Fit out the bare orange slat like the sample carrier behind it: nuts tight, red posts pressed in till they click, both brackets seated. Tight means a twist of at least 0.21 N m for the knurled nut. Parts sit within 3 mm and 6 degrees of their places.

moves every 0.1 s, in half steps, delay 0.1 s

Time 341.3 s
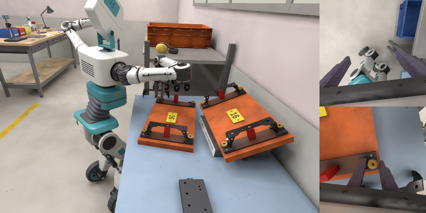C528 R504649557500600500405500531035e532578487 L402601648500600500598500521128e329551642

R500500500500398500465e500500503
R500502500500438500500
R500502500500488500500
R500502500500544500500
R500502500499588499500
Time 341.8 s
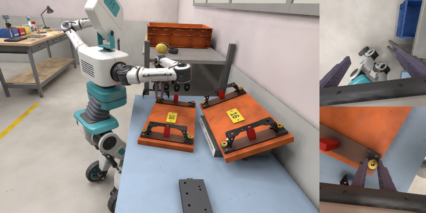C528 R504649557500600500400500498026e532579487 L402601648500600500598500521128e329551642

R500502500499606499500
R500502500500608500500e499492499
R500502500501610499500
R500502500500610500500
R500502500500608500500e499494499
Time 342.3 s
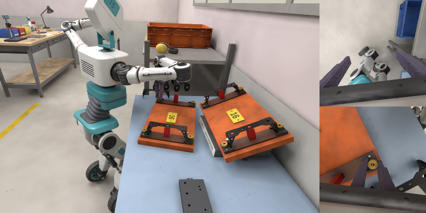C528 R504649557500600500446500584026e532577487 L402601648500600500598500521128e329550642

R500500500500608500500
R500500500500608500500
R500500500500608500500e499492501
R500500500500608500500
R500500500500610500500
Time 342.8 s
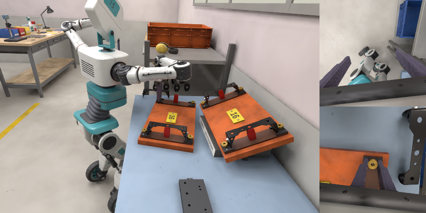C528 R504649557500600500544500590026e532576487 L402601648500600500598500521128e329550642

R500500500500610500500e497490503
R500500500500608500500
R500500500500608500500
R500500500499608499500
R500500500499608499500e500492503
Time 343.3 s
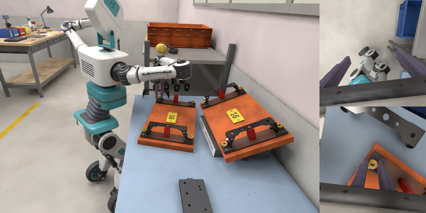C528 R504649557500600500600500508026e531574487 L402601648500600500598500521128e329551642

R500500500500610500500
R500500500500610500500
R500500500500608500500e497488500
R500500500500608500500
R500500500499608499500
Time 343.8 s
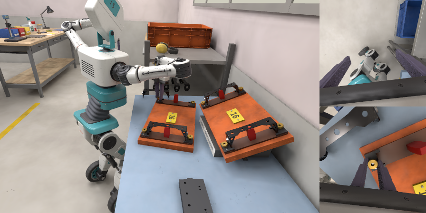C528 R504649557500600500558500418026e531572487 L402601648500600500598500521128e329550642

R500500500499608499500
R500500500500608500500e497490500
R500500500500610500500
R500500500499610499500
R500500500499608499500
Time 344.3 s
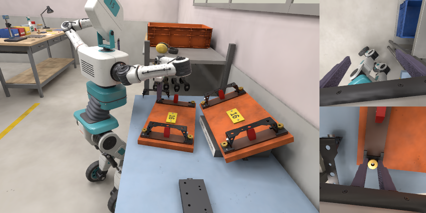C528 R504649557500600500459500409026e530571487 L402601648500600500598500521128e329550642

R500500500500600500510e497492503
R500500500500564500509
R500500500500524500500
hold
hold
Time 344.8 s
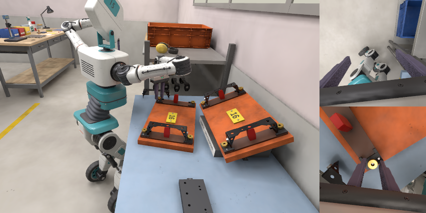C528 R504649557500600500421500439035e530569487 L402601648500600500598500521128e329550642

hold
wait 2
R500500500500454500500
R500500500500408500500
R500500500500392500500e500500500
R500500500500392500500
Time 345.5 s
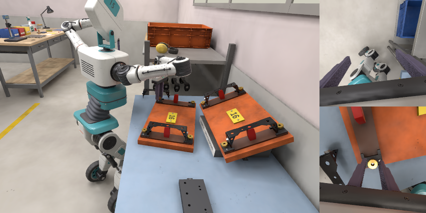C528 R504649557500600500464500407035e530570487 L402601648500600500598500521128e329550642

R500498500500390500500
R501500499500390500500
R500500500500392500500
R500500500500392500500e500502500
R500500500500392500500
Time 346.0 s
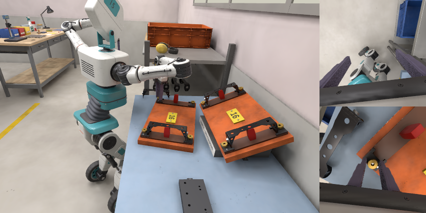C528 R504649557500600500562500422035e531572487 L402601648500600500598500521128e329551642

R500500500500392500500
R500502500500390500500
R500500500500390500500e501504499
R500500500499392501500
R500500500499392501500
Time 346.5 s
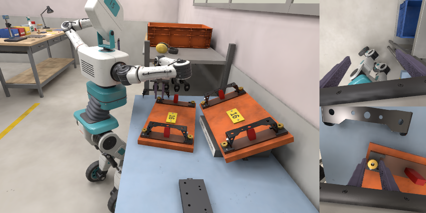C528 R504649557500600500599500514035e531574488 L402601648500600500598500521128e329550642

R500500500501392501500e499504499
R500500500501392501500
R500500500500390500500
R500500500500390500500
R500500500500392500500e500502500
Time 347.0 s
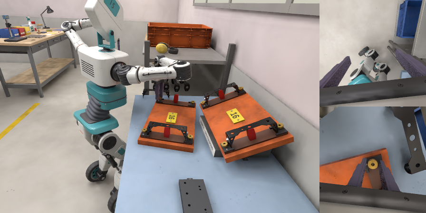C528 R504649557500600500538500592035e532576487 L402601648500600500598500521128e329550642

R500500500500392500500
R500500500500392500500
R500500500500392500500e500500503
R500500500500390500500
R500500500500390500500
